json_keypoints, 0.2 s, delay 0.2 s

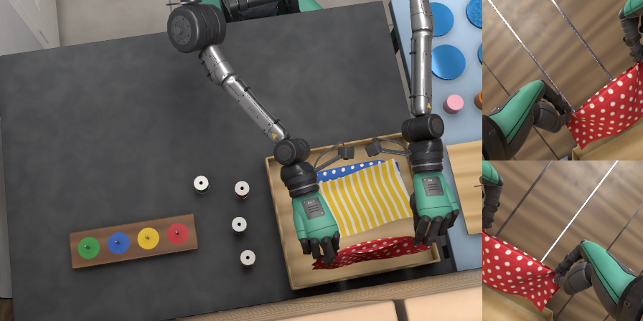R 841 -114 165, 70 1 -71, 71 1 70, 0, tips 15 29 123, 21 45 124, 7 43 124, -10 43 56, -22 42 51. L 858 72 160, 69 -13 -71, -70 13 -70, 0, tips 15 -32 124, 24 -45 124, 6 -44 124, -10 -43 56, -22 -42 51. Base. Camera 879 -313 1327, -23 7 -97, 27 96 1
{"right": {"points": [756.2, -116.1, 249.9, 833.5, -114.5, 157.6, 847.7, -114.3, 171.6], "thumb": [15.3, 29.4, 123.4], "index": [20.8, 44.6, 123.7], "middle": [6.7, 43.4, 123.6], "ring": [-10.3, 43.0, 56.1], "little": [-21.9, 42.1, 50.9]}, "left": {"points": [775.3, 88.2, 244.9, 851.2, 73.5, 152.5, 865.2, 70.8, 166.6], "thumb": [15.3, -31.6, 123.8], "index": [23.7, -44.6, 123.8], "middle": [6.4, -43.8, 124.0], "ring": [-10.4, -43.3, 56.2], "little": [-21.9, -41.8, 51.0]}, "base": [0.0, 0.0, 0.000]}

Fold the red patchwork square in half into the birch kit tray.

{"right": {"points": [737.2, -115.4, 232.9, 812.9, -113.3, 139.3, 827.4, -113.2, 153.1], "thumb": [17.3, 47.9, 117.4], "index": [19.5, 36.2, 120.1], "middle": [4.9, 37.4, 119.6], "ring": [-10.7, 42.4, 55.8], "little": [-21.3, 41.4, 51.1]}, "left": {"points": [757.5, 89.9, 229.5, 831.0, 76.1, 135.1, 845.3, 73.3, 148.8], "thumb": [17.7, -51.6, 116.9], "index": [20.3, -37.3, 120.2], "middle": [4.8, -37.0, 119.9], "ring": [-10.6, -43.6, 56.0], "little": [-21.4, -41.1, 51.1]}, "base": [-0.1, 0.1, 0.000]}
